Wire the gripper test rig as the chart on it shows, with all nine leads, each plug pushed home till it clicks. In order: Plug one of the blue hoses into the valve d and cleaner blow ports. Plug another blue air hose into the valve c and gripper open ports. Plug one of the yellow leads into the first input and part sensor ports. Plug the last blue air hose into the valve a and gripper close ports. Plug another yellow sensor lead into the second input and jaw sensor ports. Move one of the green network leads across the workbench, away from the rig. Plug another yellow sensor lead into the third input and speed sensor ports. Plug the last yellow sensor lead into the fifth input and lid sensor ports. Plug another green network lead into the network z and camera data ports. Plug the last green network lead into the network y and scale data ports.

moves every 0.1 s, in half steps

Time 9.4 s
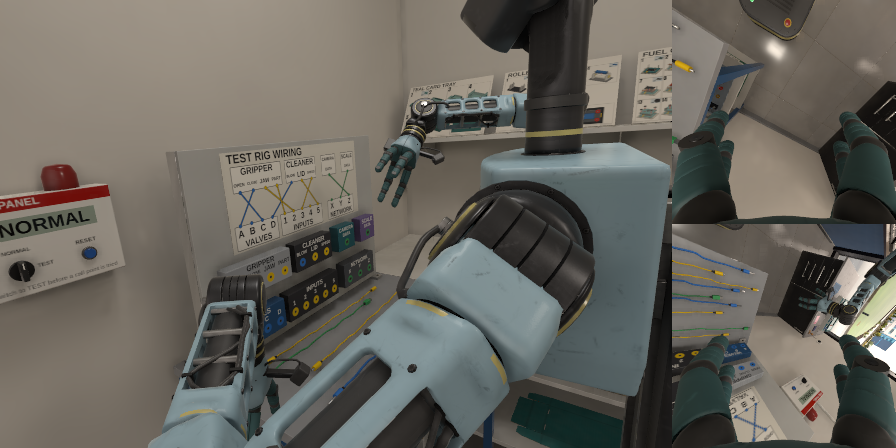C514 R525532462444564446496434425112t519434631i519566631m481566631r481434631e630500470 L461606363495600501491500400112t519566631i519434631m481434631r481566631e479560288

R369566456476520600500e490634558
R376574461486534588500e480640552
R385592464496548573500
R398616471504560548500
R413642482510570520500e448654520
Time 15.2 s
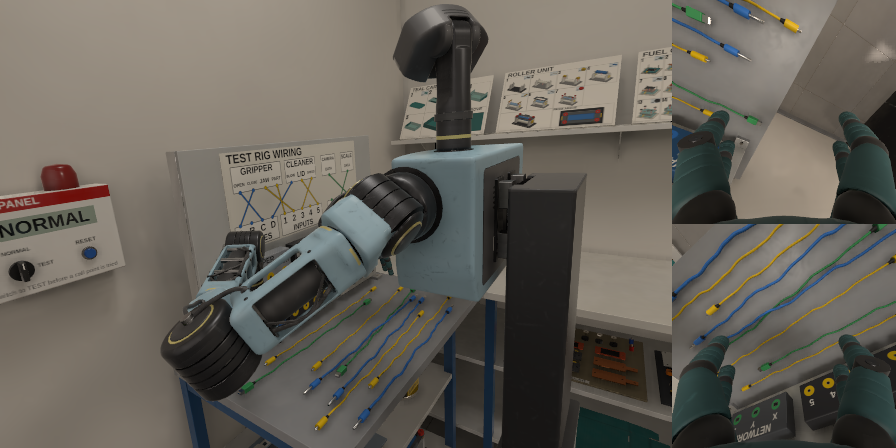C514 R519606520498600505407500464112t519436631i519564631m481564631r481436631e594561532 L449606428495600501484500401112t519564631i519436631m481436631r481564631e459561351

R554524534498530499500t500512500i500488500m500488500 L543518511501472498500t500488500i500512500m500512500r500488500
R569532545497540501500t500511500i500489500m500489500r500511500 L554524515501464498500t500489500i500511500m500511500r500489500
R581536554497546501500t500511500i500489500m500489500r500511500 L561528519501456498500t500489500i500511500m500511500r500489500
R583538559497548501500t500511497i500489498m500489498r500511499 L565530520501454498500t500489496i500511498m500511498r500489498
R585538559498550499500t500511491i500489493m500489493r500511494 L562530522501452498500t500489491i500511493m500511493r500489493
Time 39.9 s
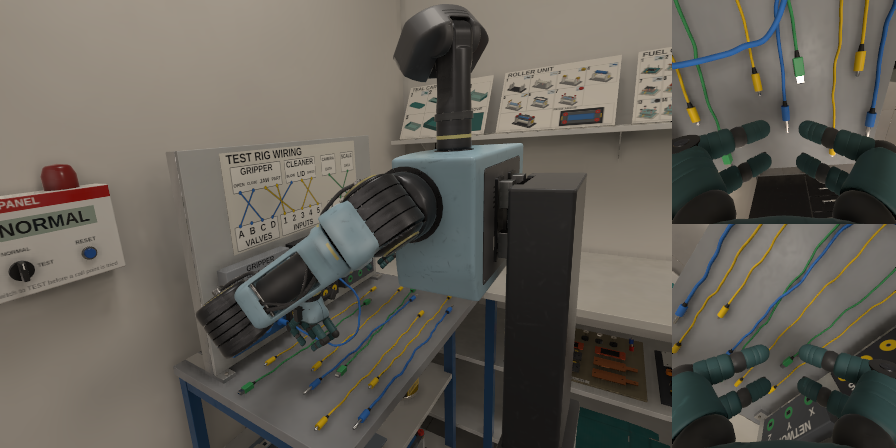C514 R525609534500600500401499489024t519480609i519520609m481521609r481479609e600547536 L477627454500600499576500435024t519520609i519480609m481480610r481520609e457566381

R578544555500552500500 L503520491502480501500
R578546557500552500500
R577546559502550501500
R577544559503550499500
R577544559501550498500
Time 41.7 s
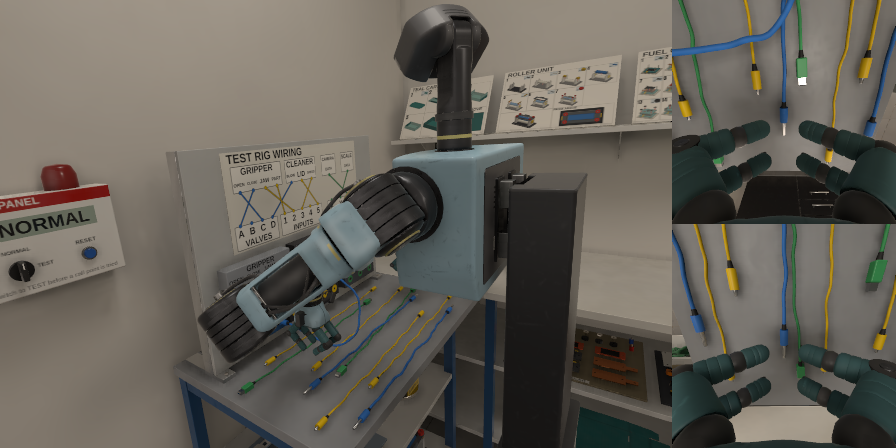C514 R557629560500600500420500560024t519480609i519520609m481521609r481479609e618537531 L477629453500600500580500440024t519520609i519480609m481480610r481520609e458568380

R498498495
hold
hold
hold
R498522493 L504524501
R496548488 L507550505
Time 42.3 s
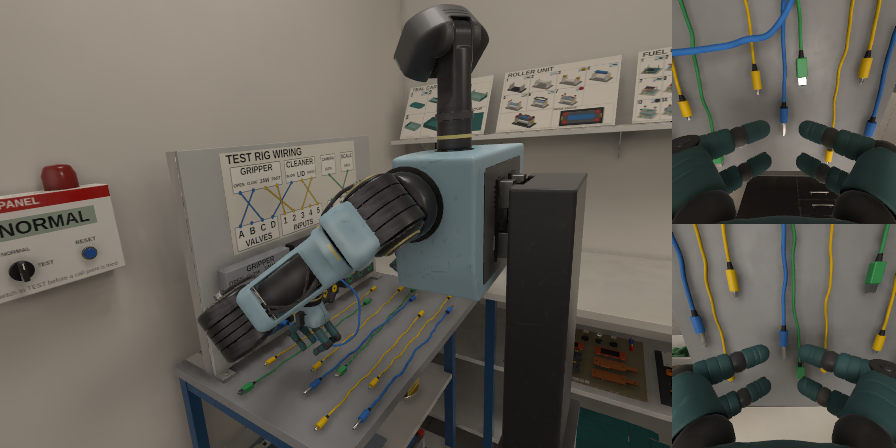C514 R557629560500600500420500560024t519480609i519520609m481521609r481479609e618538531 L477629454500600500580500440024t519520609i519480609m481480610r481520609e458568380

R494584481 L512584508
R492604480502502501500 L513604511500500500500
R494602481 L512604508
R496584488e470544502 L509590503
R501556492 L504568499
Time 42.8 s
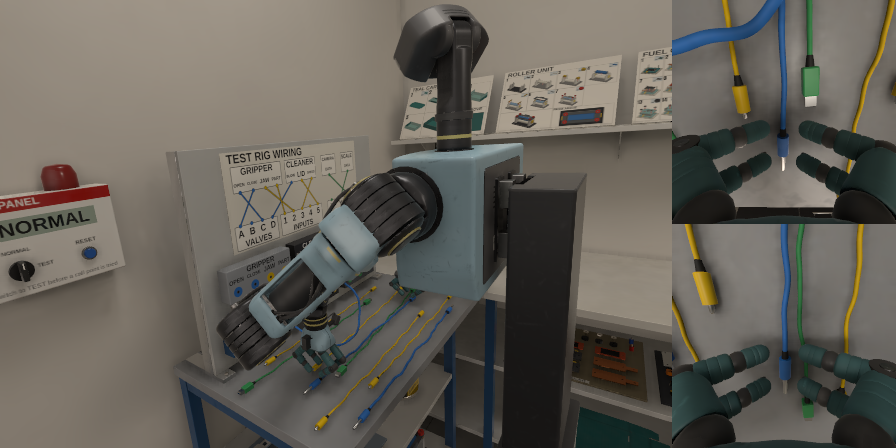C514 R556647557500600500421500561024t519480609i519520609m481521609r481479609e613548531 L480648456500600499580499440024t519520609i519480609m481480610r481520609e463574383

R499532496 L501550496
R501514496 L501530496
hold
hold
hold
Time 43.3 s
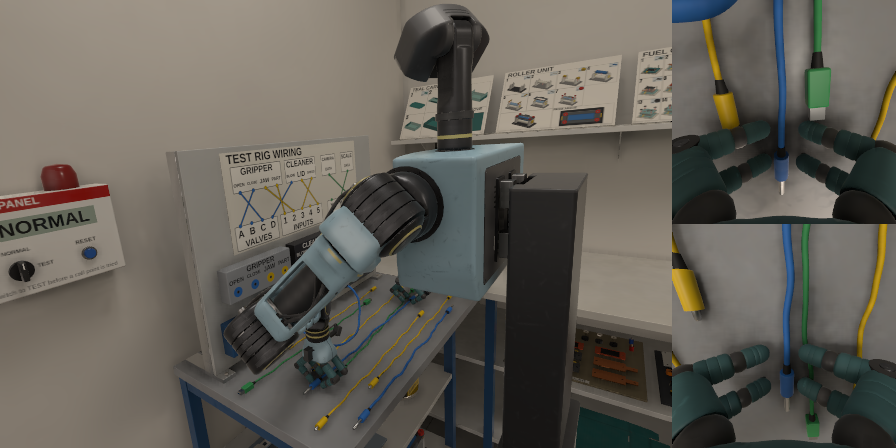C514 R556652557500600500421499561024t519480609i519520609m481521609r481479609e611550532 L480654456500600500580500440024t519520609i519480609m481480609r481520609e465576384

hold
R504500495
R507498492
R510498489 Lm500499500
R512498489 Li500499501
R510500491 Lr500501501
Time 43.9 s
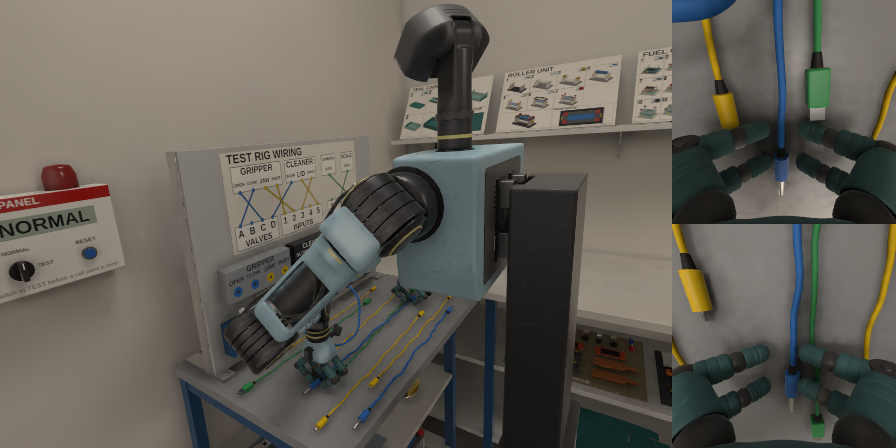C514 R557652555500600500420499561024t519480609i519520609m481521609r481479609e612549531 L480654456500600500580500440024t519520609i519480609m481480609r481520609e465576384

R506502494
R501506496
R501508498
R501510498m500499500 Lt500500501
R501508498 Lm500500501
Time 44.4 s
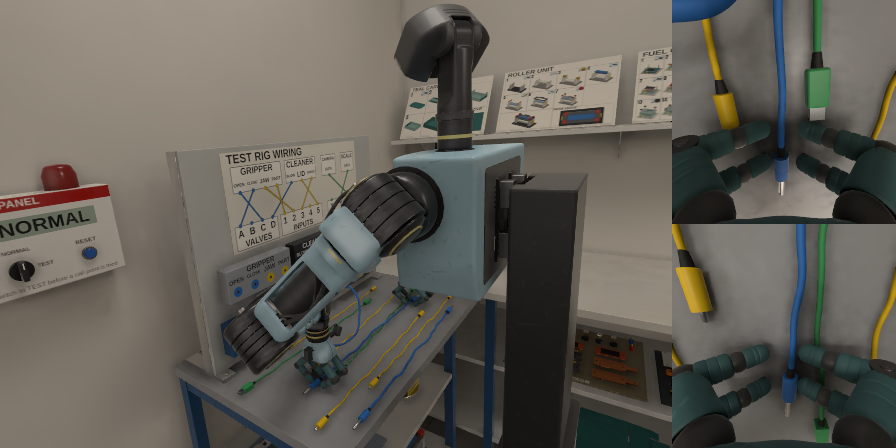C514 R558653555500600500421499561024t519480609i519520609m481520609r481479609e612549531 L480654456500600500580500440024t519520609i519480609m481480609r481520609e465576384

R501506498
Lt500501501
Lr500502501
hold
hold
R499504497t500505500i500495500m500495500r500505500 L501506498t500495500i500505500m500505500r500496500
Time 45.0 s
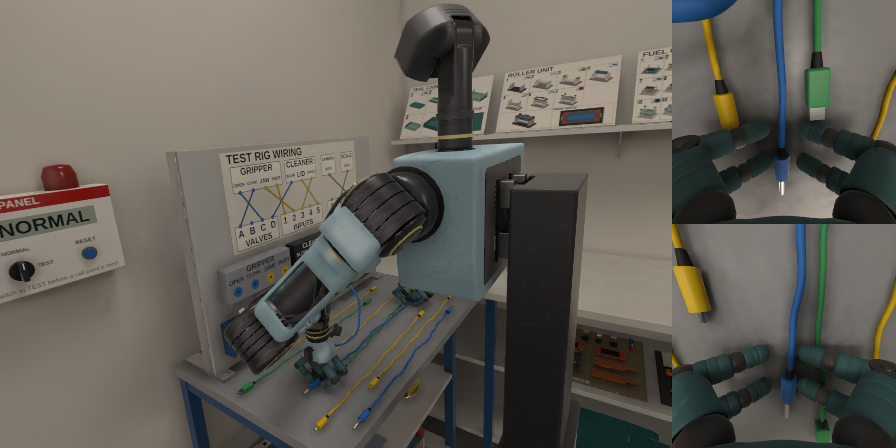C514 R558654555499600500421499561024t519480609i519520609m481520609r481480609e612550531 L480654456500600500580500440024t519520609i519480609m481480609r481520609e465576384

R499506497 Lr500495500
L499508497t500495500m500505500
R501506498t500504501i500496501m500496501r500504501 L499508497t500496500i500504500m500505500r500495500
R501506498t500504501i500496501m500496501r500504501 Lt500496501i500504501m500504501r500496501
Rt500504501i500496501m500496501r500504501 Lt500496501i500504501m500502501r500498501
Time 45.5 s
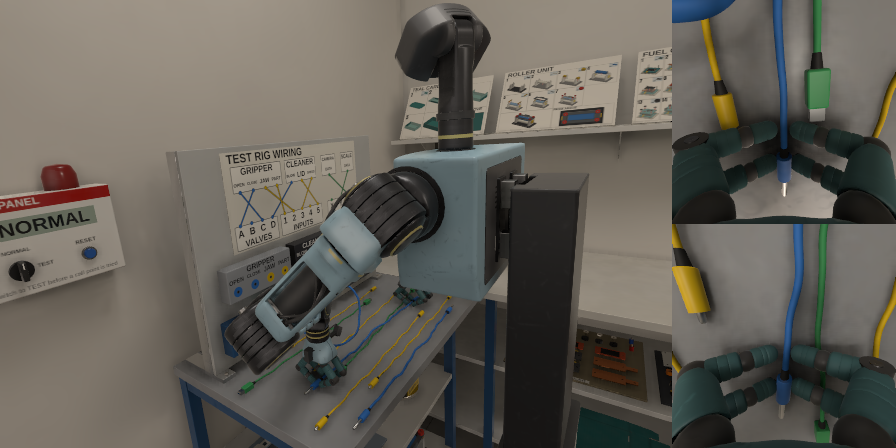C514 R558654555499600501421499561009t519488609i519513609m481514609r481486609e612550531 L480654456500600500580500440009t519512608i519487608m481486608r481514608e465576384

Rt500504501i500495501m500501501r500499501 Lt500496501i500504501m500499501r500501501
Rt500505500i500495500 L499508497t500496501i500504501
Rt500505500i500495500m500502500 Lt500496501i500504501
Rt500503500i500497500 Lt500495501i500504501
Rt500505496i500492494m500491495r500509495 Lt500498498i500504497m500504498r500496498
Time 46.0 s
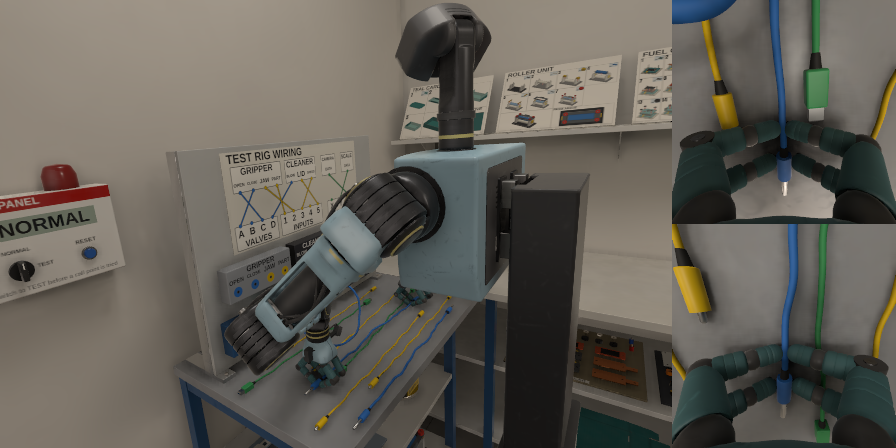C514 R558654555499600500421499561003t519492609i519511609m481515609r481485609e612550531 L480654456500600501580500440003t519508610i519489609m481486609r481515609e465576384

Rt500510491i500484486m500482487r500517487 Lt500492493i500513490m500513491r500487491
Rt500513487i500479480m500478481r500521481 Lt500488488i500519482m500520483r500480483
R499504497r500519482 L499504497t500486488i500520481m500520482r500480482
R499492497t500513489i500481482r500519483 L499492497i500520482m500519483e492492504
R499476497m500481483 L499476497t500487489r500481483
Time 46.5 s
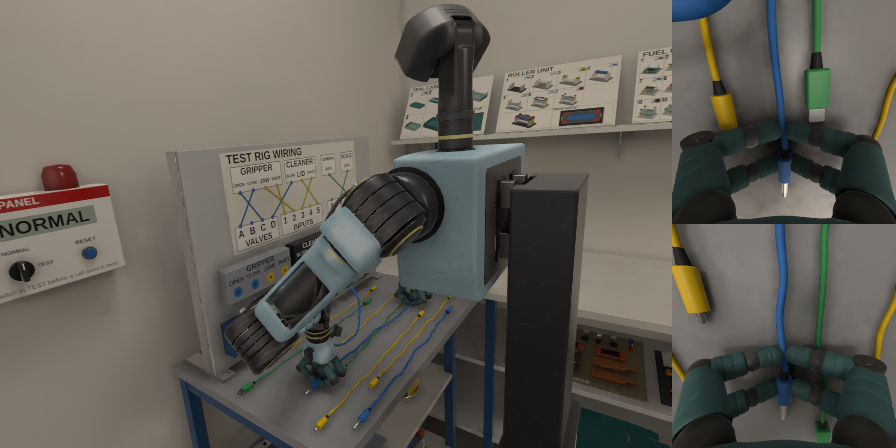C514 R558654555500600500421499561001t519492608i519509607m481512608r481488607e612550531 L480654456500600500580500440001t519508608i519491607m481489607r481513607e465576384

R499454496 L500454500
R500436494 L503438499
R498434493 L504436499
R498444493 L503446499
R499464496 L502466501
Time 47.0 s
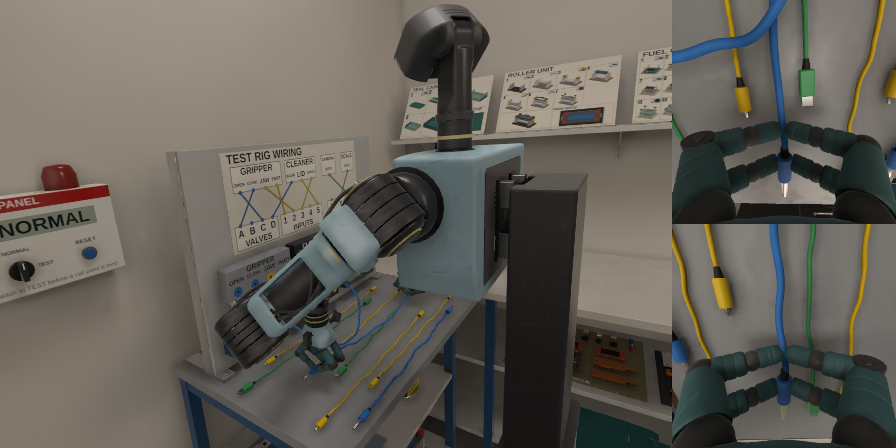C514 R557643554499600501420499561000t519492608i519509607m481512608r481488607e615544531 L480643456500600500580500440001t519508608i519491607m481489607r481513607e462573383

R499482497 L500482500
hold
hold
hold
hold
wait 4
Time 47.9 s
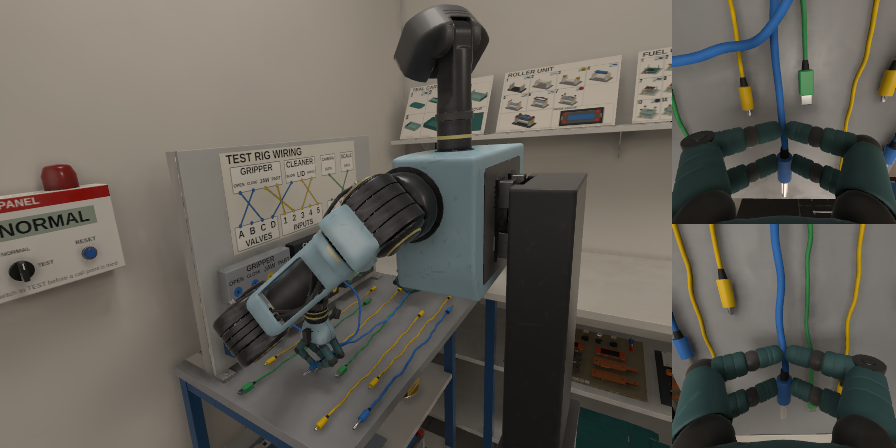C514 R557642555500600500421499561000t519492608i519509607m481512608r481488607e616543531 L480642456500600500580500440001t519508608i519491607m481489607r481513607e461572383

R517496483500496500500 L521498482500504500500
R535492466500492500500 L545494467500508500500
R560484445500486500500 L576486446500514500500
R575474431500478500500 L594476436500520500500
R564452433500468500500 L589452446500530500500e496496488
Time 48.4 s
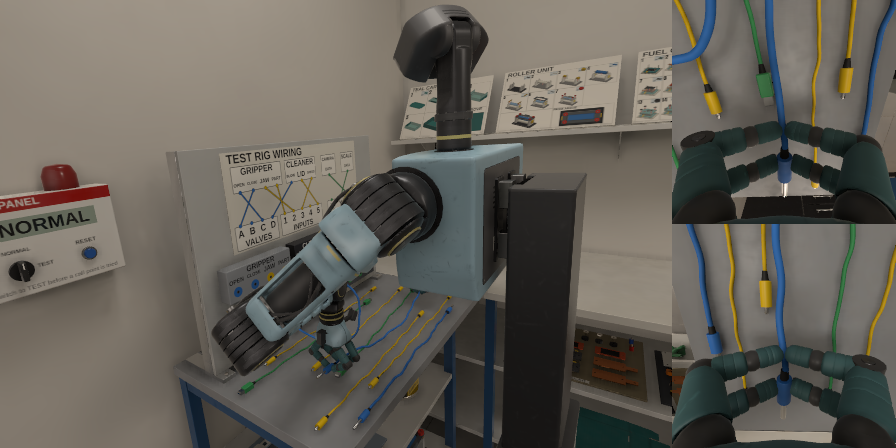C514 R566639547499600501416499554000t519492608i519509607m481512608r481488607e621536529 L492639449499600500575500434001t519508608i519491607m481489607r481513607e462574379

R541430442501458498500 L569430467500540500500e487484506
R514412458501452498500 L542412489498548499500
R492406468501450498500 L522406503498552499500
R465406467500448500500 L504406508498552499500
R442410459500448500500 L487410506498550499500
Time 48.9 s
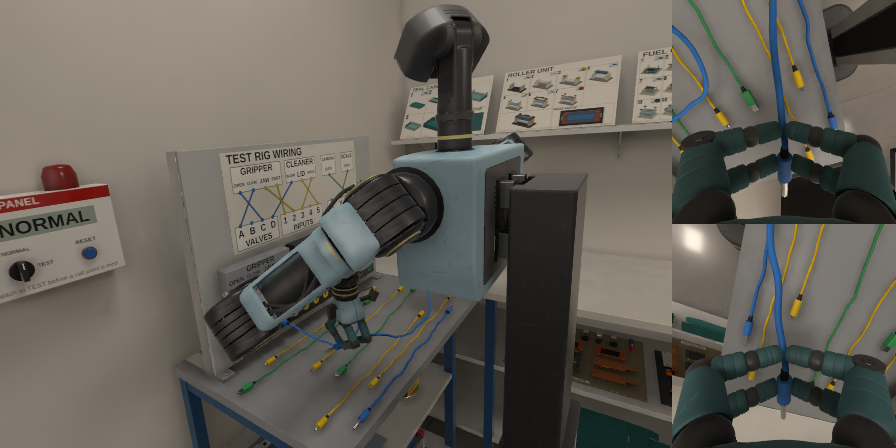C514 R567622539499600502403499524000t519492608i519508607m481512608r481488607e628522525 L499622447499600500550501413000t519508608i519491607m481489607r481513607e459569382

R415420445500452500500 L470420500498548499500
R396432438500456500500 L455430495500544500500i500519483
R381442433501460498500 L446440492500540500500
R375446433500462500500 L440446490500538500500
R373448432500462500500i500482483 L440450490498536499500
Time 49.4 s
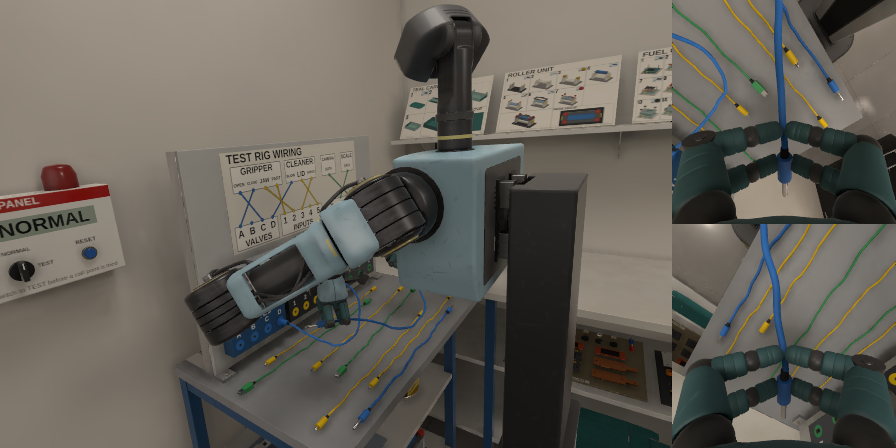C514 R546609527499600502400499495000t519492608i519508607m481512608r481488607e621532530 L489609446499600501522501403000t519508608i519492607m481489607r481513607e453561380

R373448432502462501500e391602538 L438450489498536499500
R373450432502462501500e374596532 L440450490500536500500
R374450431502462501500e358582525 L438450489500538500500
R373456426502462501500e347572512 L438450489500538500500
R375464420502464501500e343558500 L437452486500536500500
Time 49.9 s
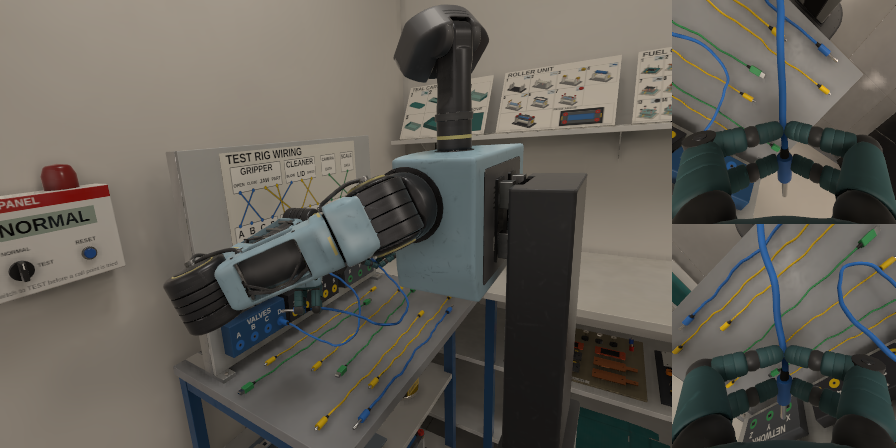C514 R521600513499600502405499469000t519492608i519508607m481512608r481488607e597551536 L477599445500600500497500400000t519508608i519492607m481489607r481513607e450553374

R377470417502464501500 L434458483500536500500
R377474415502464501500 L431464480500536500500
R379476415501462503500e349506473 L429468478499536502500
R379478415501462503500e354484468 L428470477499536502500
R379478415501462503500 L428470477499536502500
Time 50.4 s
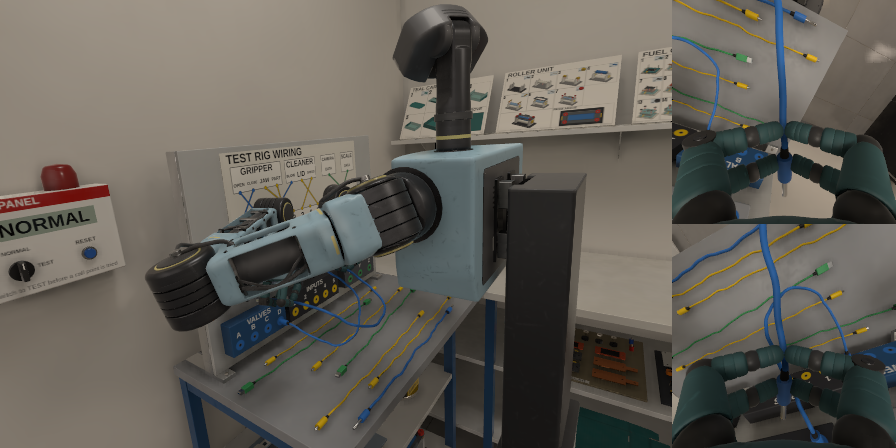C514 R496595497499600502416500446000t519492608i519508607m481512608r481488607e566556531 L463592441500600500472500404000t519508608i519492607m481489607r481513607e449546367

R378478417501462503500 L427470479500538500500
R378476417501464503500 L427470479500538500500
R378478417501464503500 L427472479500536500500
R380486418501464504500 L427472479499536502500
R387504424501464504500 L433472481499534502500
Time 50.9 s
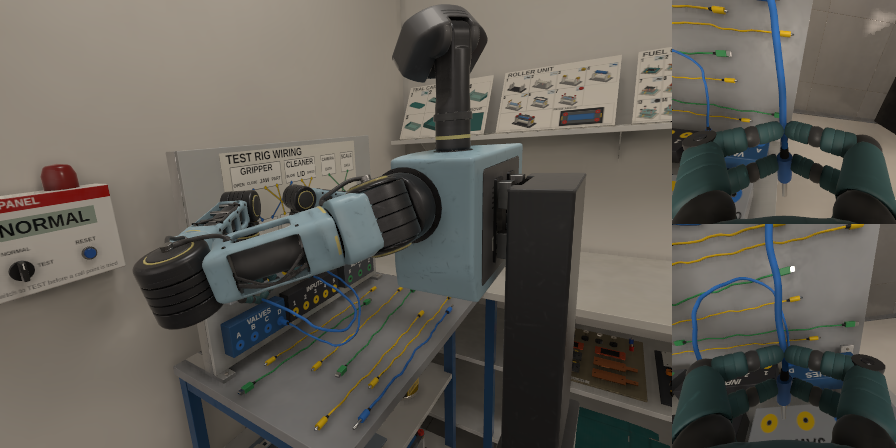C514 R471592480498600503432501426000t519492608i519508607m481512608r481488607e540551518 L448587437500600501448501415000t519508608i519492607m481489607r481513607e449542361

R416546443502472507500 L450478485499526502500
R449592465504482508500 L471486492499516502500
R479626486504490508500
R496642499503494510500 L499496502
R503648503503496510500
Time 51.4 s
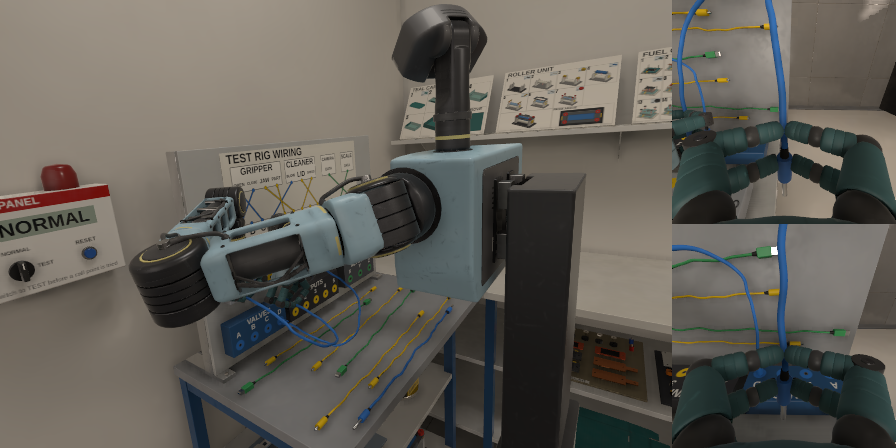C514 R461611474495600505441501419000t519492608i519508607m481512608r481488607e532555507 L442585435500600500440500420000t519508608i519492607m481489607r481513607e449541360

R502648505503496510500 L503498499500500500500
R494634511504498508500
R485612518
R479578524i500482483
R475548529
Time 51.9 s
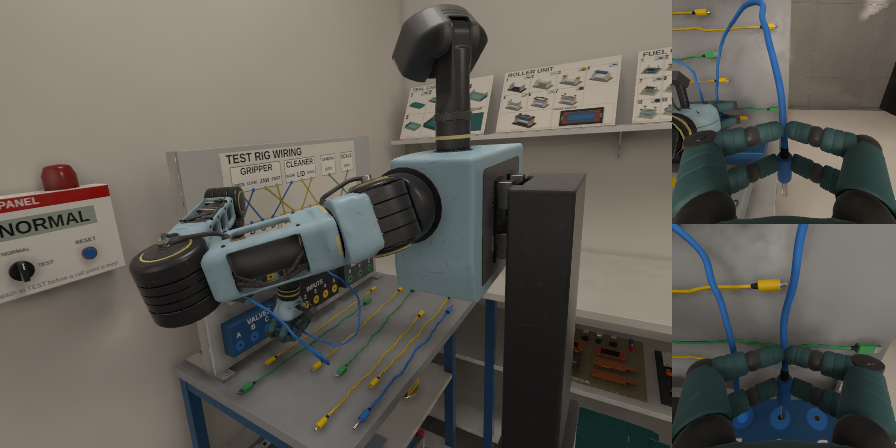C514 R458634476492599506443501418000t519493608i519508607m481512607r481488607e533563500 L442584435500600500440500420000t519508608i519492607m481489607r481513607e449540359

R483526524
hold
hold
R503500503
hold
hold
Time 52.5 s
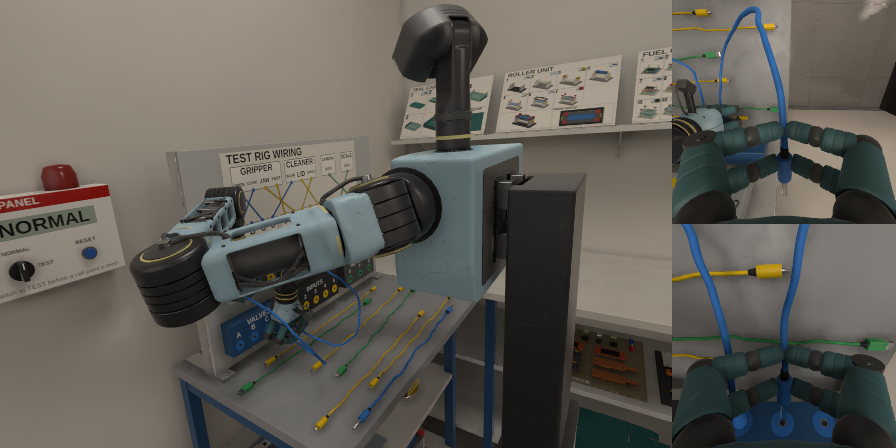C514 R456636479491599506442500418000t519493607i519508607m481512607r481488607e532564498 L442584435500600500440500420000t519508608i519492607m481489607r481513607e449540359

hold
hold
R505500504 L505498504
hold
hold
L506498502
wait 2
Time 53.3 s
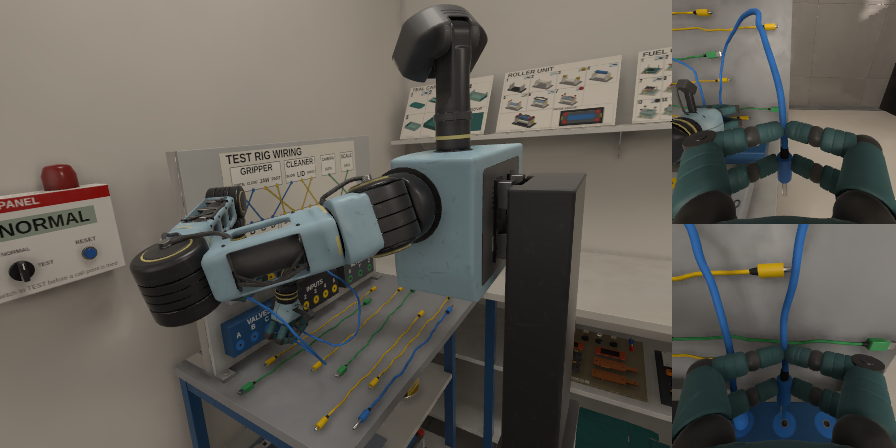C514 R456636479491599506442500418000t519493607i519508607m481512607r481488607e533564498 L442584435500600500440500420000t519508608i519492607m481489607r481513607e449541360

hold
R502498501
R499498504
R494498506
R491498507
R491498507
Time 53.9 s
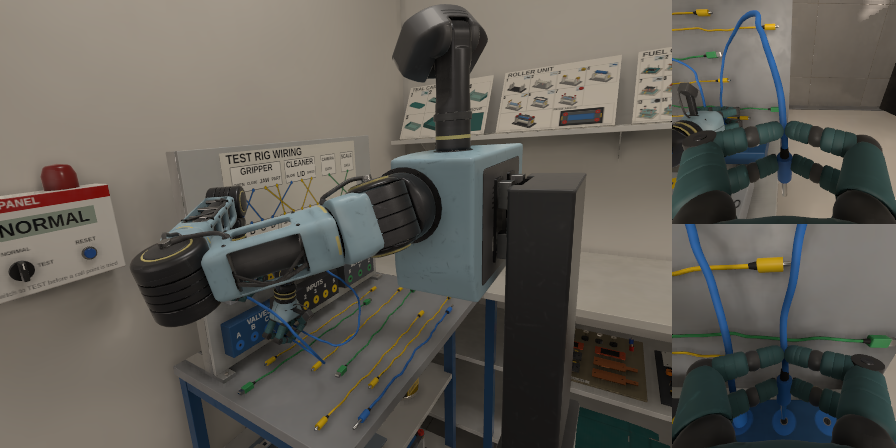C514 R455636480491599506442500418000t519493607i519508607m481512607r481488607e532563497 L442584435500600500440500420000t519508608i519492607m481489607r481513607e449541360

R494498506
R496498505
R496498505
R496496505
R498494506
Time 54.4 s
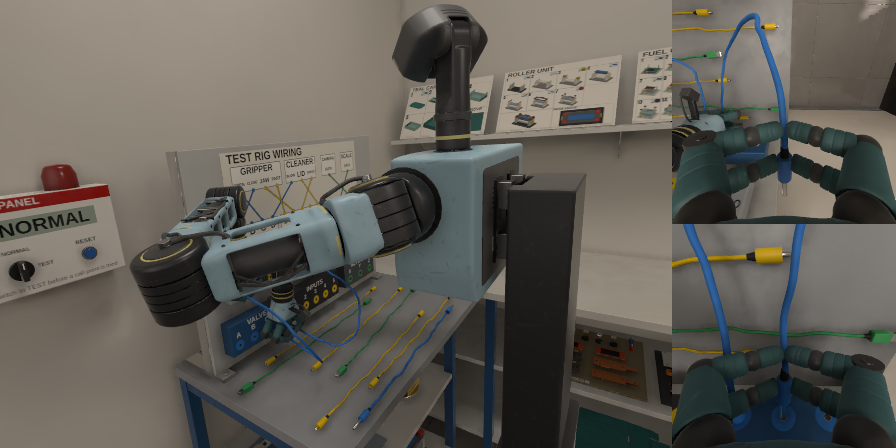C514 R453636481491599506442500418000t519493607i519508607m481512607r481488607e531563496 L442584435500600500440500420000t519508608i519492607m481489607r481513607e449541360

R499492504
R499492504
R499492504
R496494505
R494496506
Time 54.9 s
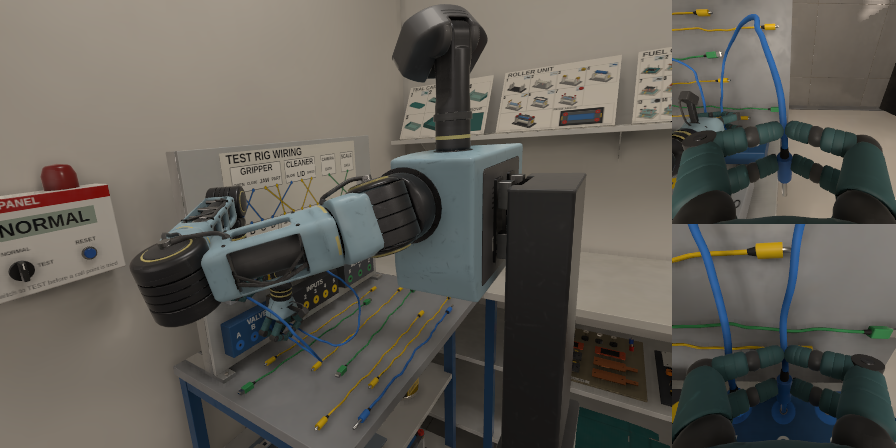C514 R452635482491599506442500418000t519493607i519508607m481512608r481488608e530562495 L442584435500600500440500420000t519508608i519492607m481489607r481513607e449541360

R493496508
R492496510
R490496511
R487498512
R488498511
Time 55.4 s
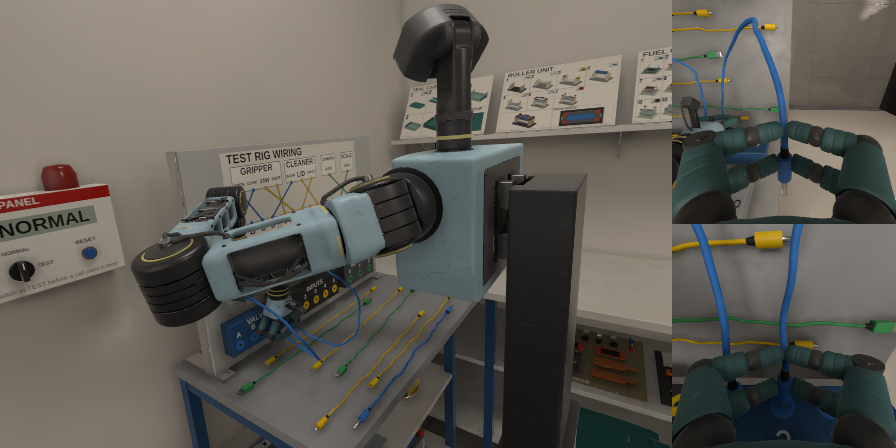C514 R450635483492599506442500418000t519493607i519508608m481512607r481488608e528561493 L442584435500600500440500420000t519508608i519492607m481489607r481513607e449541360

R490498511
R487498514
R487498514
R483498517m500481483
R483500517
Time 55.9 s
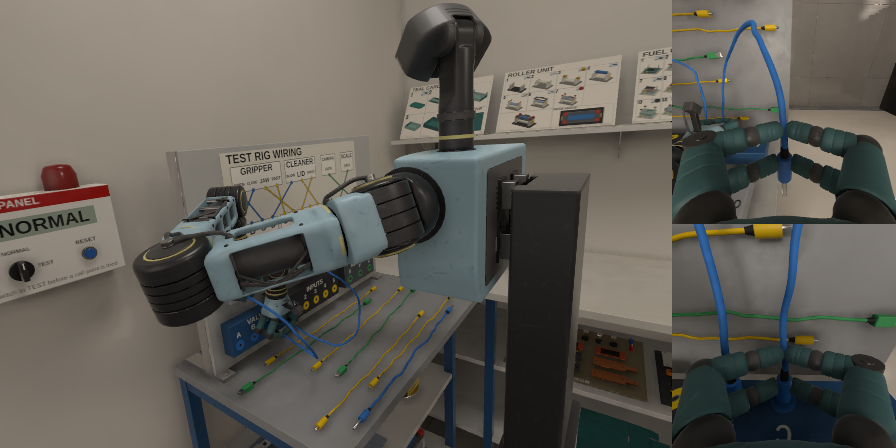C514 R448635484491599506442500418000t519492608i519508608m481512607r481488608e526559490 L443584435500600500440500420000t519508608i519492607m481489607r481513607e449541360

R484500516
R489498513
hold
hold
hold
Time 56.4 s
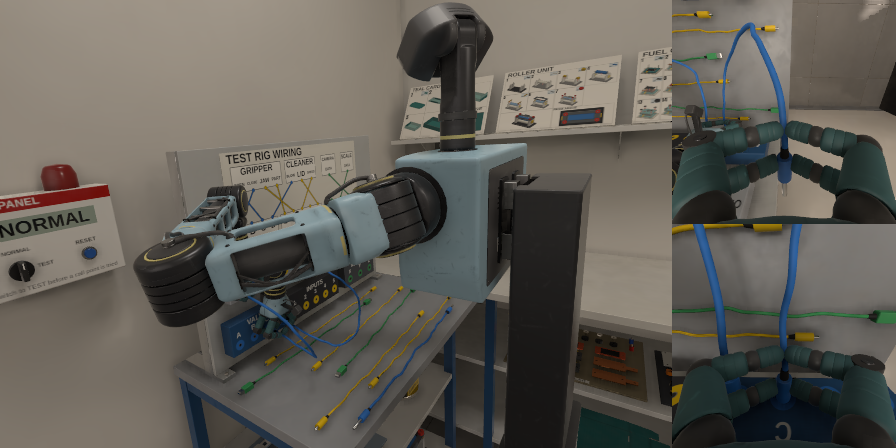C514 R448635485491599506442500418000t519492608i519508608m481512607r481488608e525558486 L443584435499600500440500420000t519508608i519492607m481489607r481513607e449541360

hold
hold
hold
R498498506t500511491i500484485m500483485r500517485
R504498499t500503496i500493493m500491493r500509493
R507498498t500493501i500505500m500502500r500498500
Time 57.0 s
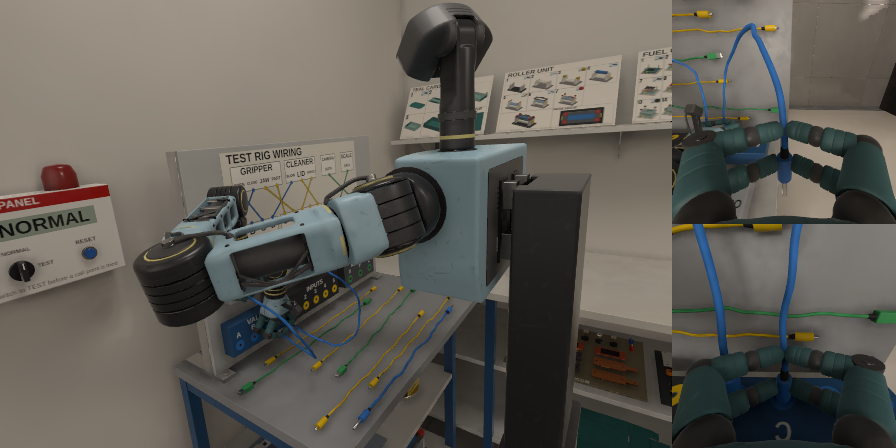C514 R448635485491599507442500418000t519492607i519508608m481512608r481488608e526559488 L443584435500600500440500420000t519508608i519492607m481489607r481513607e449541360

Rt500490501i500510501m500506501r500494501
R504498499500500500500t500489502i500511502m500507501
R508494496t500494502m500506502r500495501
R513476492t500498501i500503501m500503501r500498501
R524462487t500501500m500500501
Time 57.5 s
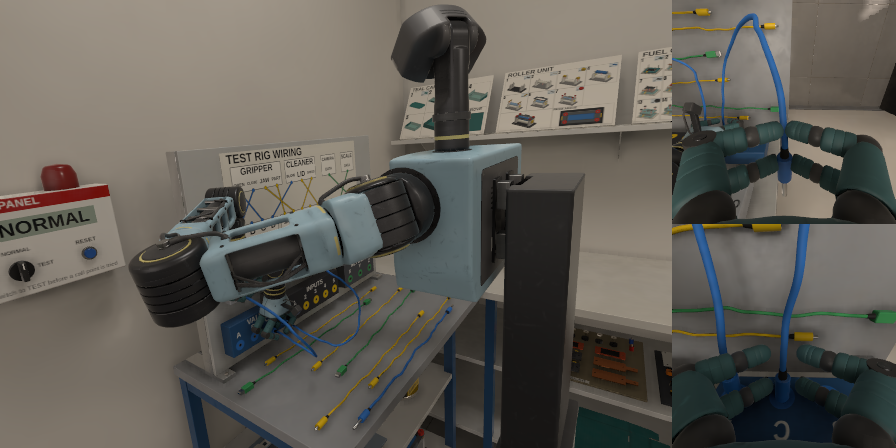C514 R448635485491599507442500418021t519481609i519519609m481519609r481481609e527560491 L442585435500600500440500420000t519508609i519492607m481489607r481513607e449541360

R547458470499500497500i500499500m500499500r500501500
R570462452496502494500e536510561
R570444452493504491500
R556416462491506488500
R533388480
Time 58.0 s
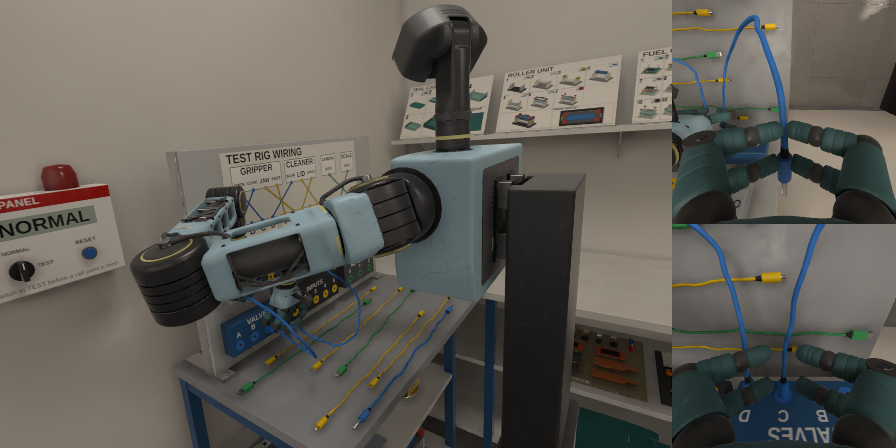C514 R458624477493600504441500419020t519482609i519518609m481518609r481482609e533560503 L442584435500600500440500420000t519508609i519492607m481489607r481513607e449541360

R516372491
R508366496498500495500
R506364500
R513366505
R527374514497500497500 L506498502
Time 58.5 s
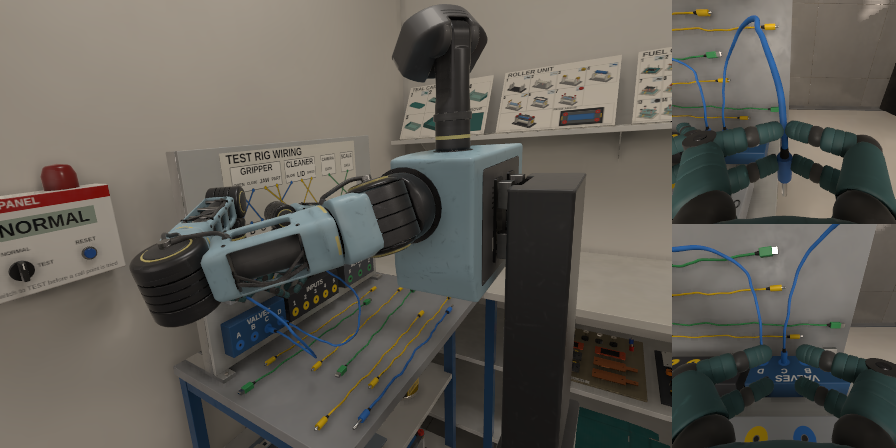C514 R460598476496600503440500420020t519482609i519518609m481518609r481482609e531552507 L442584435500600500440500420000t519508609i519492607m481489607r481513607e449541360

R555402530498500495500e523456550 L509504516
R585434547498500495500e548462574 L517508536
R607462558498500495500e572460591 L527518562
R612476562498500495500e584472587 L536524585500502500500
R600484554e574484566 L540530599
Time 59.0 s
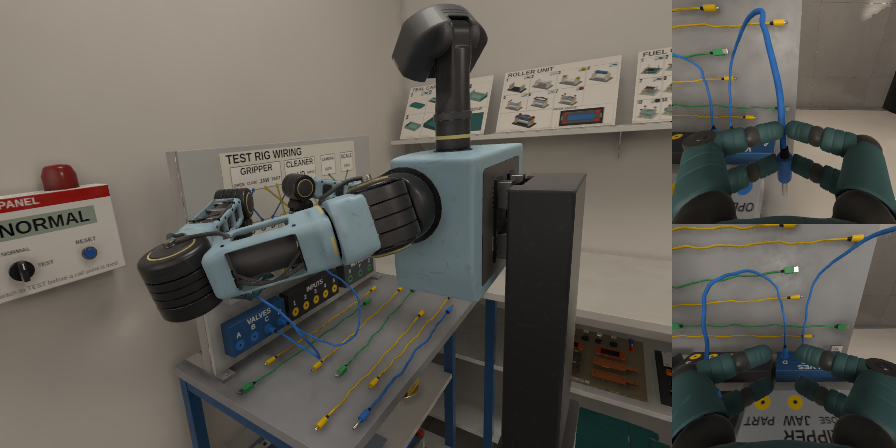C514 R475585484497600501440499420020t519482609i519518609m481518609r481482609e541544522 L445587443500600500440500420000t519508609i519492607m481489607r481513607e448542368

R577488542498500495500e558492546 L535534599
R547492523 L517542584e503514582
R524496510 L497548564
L479544543
L473536529
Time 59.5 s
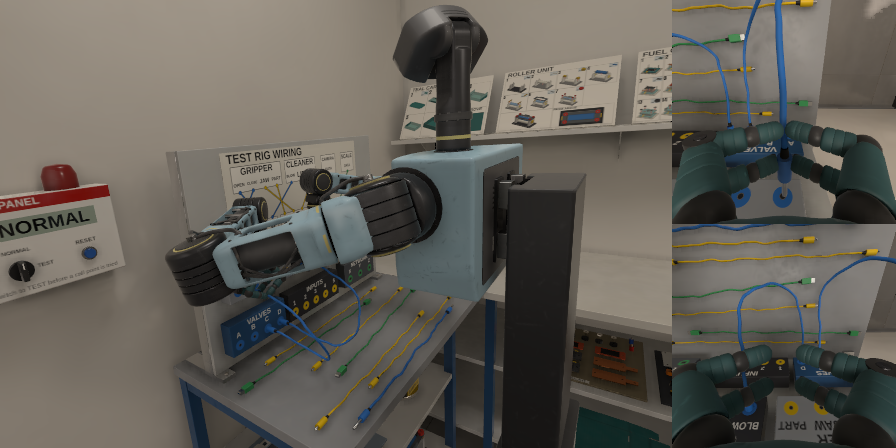C514 R485583490499600500440500420020t519482609i519518609m481518609r481482609e549543528 L447595460501600499440500420000t519508609i519492607m481489607r481513607e448545383

L480522516
hold
hold
hold
hold
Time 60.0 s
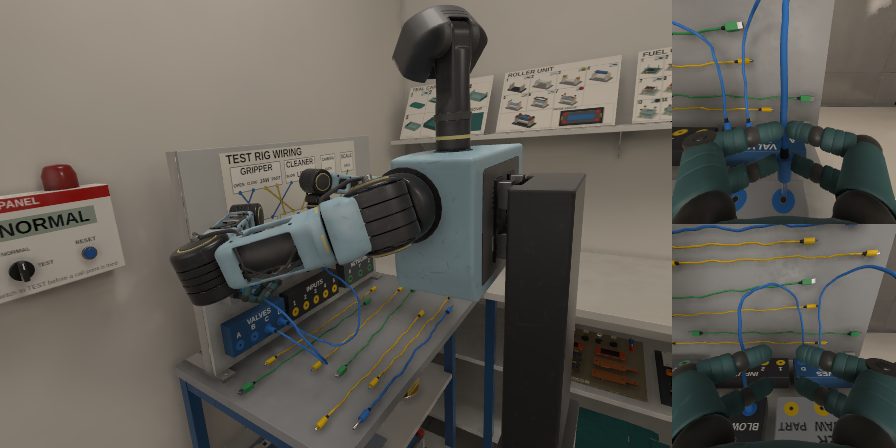C514 R485583490500600500440500420020t519482609i519518609m481518609r481482609e549543528 L445598462500600500440500420000t519508609i519492607m481489607r481513607e448546385

hold
hold
hold
R503498497 L501498498
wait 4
L499500502
L498500506
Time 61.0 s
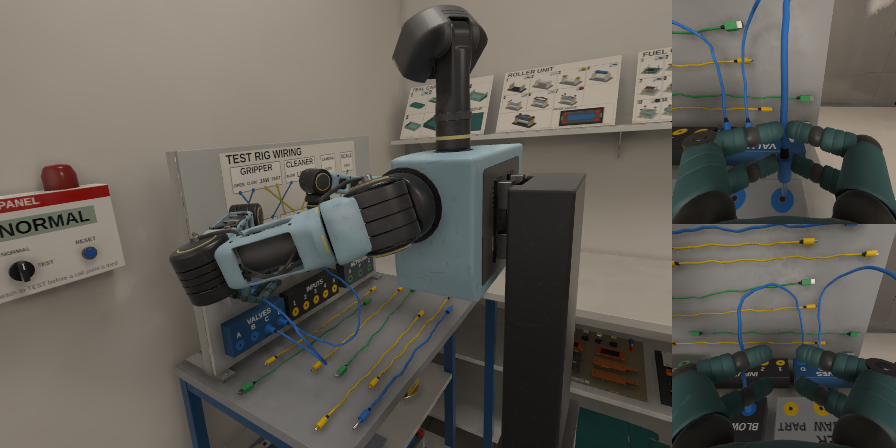C514 R485583490500600500440500420020t519482609i519518609m481518609r481482609e549543528 L444598462500600500440500420000t519508609i519492607m481489607r481513607e448546385

L495500509
L495500509499502502500
L495500509
L494500506
L494500504
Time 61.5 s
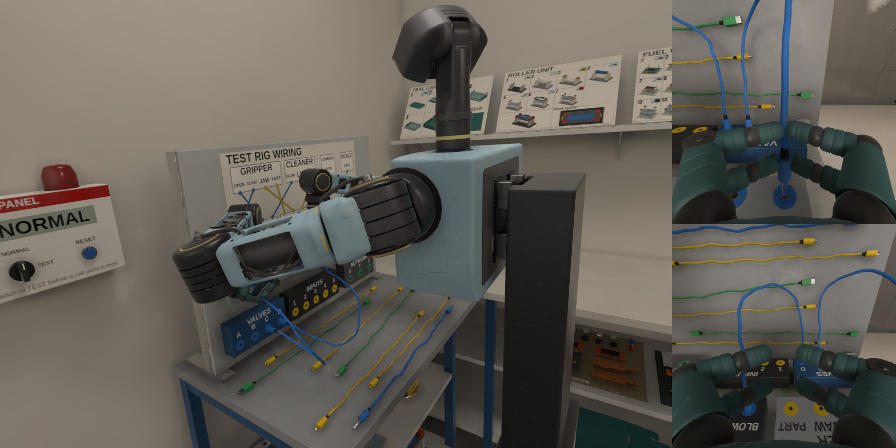C514 R485583490500600500440500420020t519482609i519518609m481518609r481482609e549543528 L443598464500600500439500421000t519508609i519492607m481489607r481513607e449546387

L494500504
L494498504
L494498504
L494498506
L493500508
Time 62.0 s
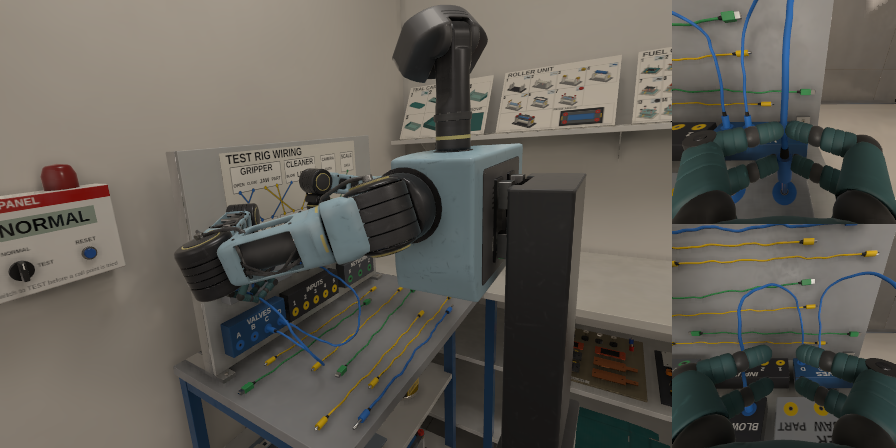C514 R485583490500600500440500420020t519482609i519518609m481518609r481482609e549543528 L441599465499600500439500421000t519508609i519492607m481489607r481513607e449546388

L491500507
L491498507
R500500500 L488498509
L488498511
L488500511
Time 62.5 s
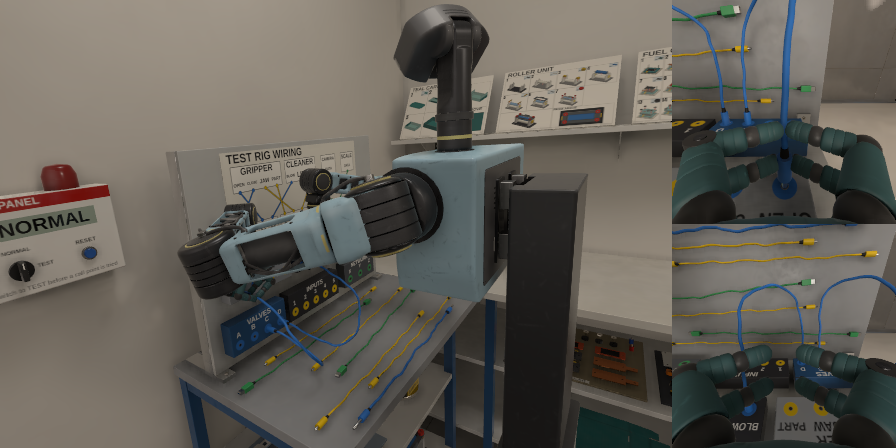C514 R485583489500600500440500420020t519482609i519518609m481518609r481482609e549543528 L439599466499600500439500421000t519508609i519492607m481489607r481513607e449546390

L488500511
L486498510
L483500513
L482500515
L482500515
